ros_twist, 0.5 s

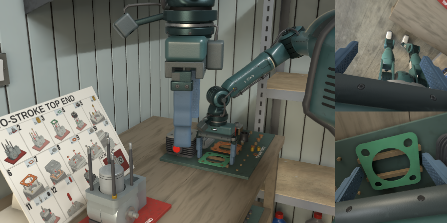R 329 -445 28, 0 0 -100, 95 -31 0, 104. L 357 178 359, 0 0 -100, 0 -100 0, 110. Base. Camera 307 642 516, 16 -94 -29, -99 -17 0

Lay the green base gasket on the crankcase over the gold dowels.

right_twist: {linear: {x: 0.000, y: 0.000, z: 0.001}, angular: {x: 0.00, y: 0.00, z: 0.00}}
right_gripper: {position: 0.098}
left_twist: {linear: {x: 0.000, y: 0.000, z: 0.000}, angular: {x: 0.00, y: 0.00, z: 0.00}}
left_gripper: {position: 0.110}
cmd_vel: {linear: {x: 0.000, y: 0.000}, angular: {z: 0.000}}
